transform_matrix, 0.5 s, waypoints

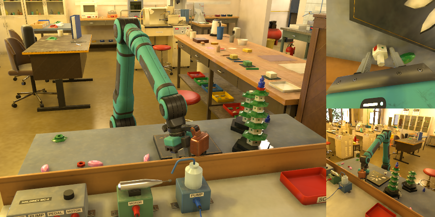R 729 295 21, 18 17 -97, -69 72 0, 50. Camera 1660 185 619, -93 3 -37, 4 100 0
matrix: -0.701 -0.689 0.184 0.729 -0.667 0.724 0.175 0.295 -0.254 0.000 -0.967 0.021; gripper: 0.050

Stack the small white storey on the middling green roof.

matrix: -0.699 -0.689 0.190 0.729 -0.666 0.724 0.179 0.295 -0.261 -0.001 -0.965 0.025; gripper: 0.026
